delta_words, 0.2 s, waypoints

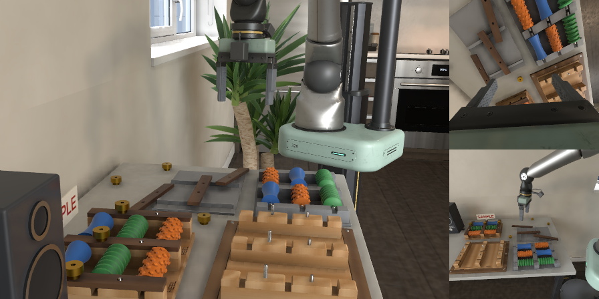R 46 165 1054, -1 100 -8, 88 -3 -48, 101. Base. Camera 409, 0 26 97, 100 -2 0

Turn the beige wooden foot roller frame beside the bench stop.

R right 13 down 25 near 55 tipnear 3 ccw 4 tipleft 1 B500500500
